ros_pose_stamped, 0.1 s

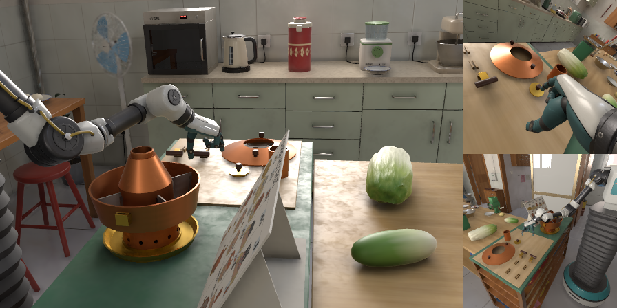R 544 -459 100, 20 9 -98, 71 -70 8, 55, tips 15 -1 125, 15 94 126, 7 44 75, -10 40 66, -22 39 60. Base. Camera -549 -1069 567, 84 41 -36, 42 -91 -4
pose: {position: {x: 0.5442, y: -0.4593, z: 0.1005}, orientation: {x: -0.917, y: -0.385, z: -0.109, w: 0.004}}
gripper: {position: 0.0549}
thumb: {thumb_x: 0.0150, thumb_y: -0.0010, thumb_z: 0.1246}
index: {index_x: 0.0152, index_y: 0.0941, index_z: 0.1256}
middle: {middle_x: 0.0066, middle_y: 0.0437, middle_z: 0.0747}
ring: {ring_x: -0.0099, ring_y: 0.0400, ring_z: 0.0665}
little: {little_x: -0.0216, little_y: 0.0393, little_z: 0.0597}
base: {forward: 0.0000, left: 0.0000, turn_left: 0.000}

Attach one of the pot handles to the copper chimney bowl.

pose: {position: {x: 0.5468, y: -0.4596, z: 0.0987}, orientation: {x: -0.917, y: -0.385, z: -0.107, w: 0.004}}
gripper: {position: 0.0546}
thumb: {thumb_x: 0.0150, thumb_y: -0.0013, thumb_z: 0.1245}
index: {index_x: 0.0153, index_y: 0.0939, index_z: 0.1255}
middle: {middle_x: 0.0066, middle_y: 0.0438, middle_z: 0.0748}
ring: {ring_x: -0.0099, ring_y: 0.0401, ring_z: 0.0668}
little: {little_x: -0.0214, little_y: 0.0392, little_z: 0.0600}
base: {forward: 0.0320, left: 0.0097, turn_left: 0.054}
